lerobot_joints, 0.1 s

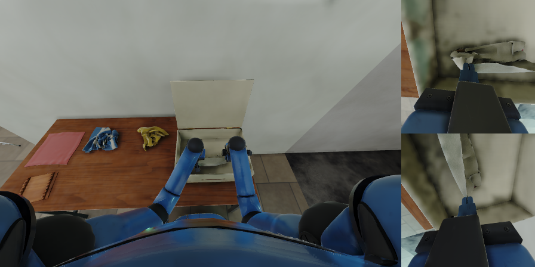R joints -6 0 114 -1 -103 -84, 465 -181 136, 19 0 -98, 98 -1 19, 1. L joints -31 9 104 -6 -103 23, 465 7 135, 20 0 -98, -12 -99 -2, 2. Torso joints 756. Base. Camera 104 -3 874, 60 -2 -80, -4 -100 0
{"right_j1.pos": -5.8, "right_j2.pos": 0.3, "right_j3.pos": 114.1, "right_j4.pos": -1.1, "right_j5.pos": -103.4, "right_j6.pos": -84.0, "right_grip.pos": 1, "left_j1.pos": -31.4, "left_j2.pos": 8.8, "left_j3.pos": 103.6, "left_j4.pos": -5.9, "left_j5.pos": -102.6, "left_j6.pos": 22.7, "left_grip.pos": 2, "t1.pos": 756.4, "forward.pos": 0.0, "left.pos": 0.0, "turn_left.pos": 0.0}

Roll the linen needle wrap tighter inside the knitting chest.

{"right_j1.pos": -5.6, "right_j2.pos": 2.2, "right_j3.pos": 113.3, "right_j4.pos": -1.2, "right_j5.pos": -103.8, "right_j6.pos": -84.1, "right_grip.pos": 1, "left_j1.pos": -30.4, "left_j2.pos": 10.4, "left_j3.pos": 102.8, "left_j4.pos": -5.8, "left_j5.pos": -102.8, "left_j6.pos": 23.2, "left_grip.pos": 1, "t1.pos": 756.4, "forward.pos": -0.2, "left.pos": -0.1, "turn_left.pos": 0.0}
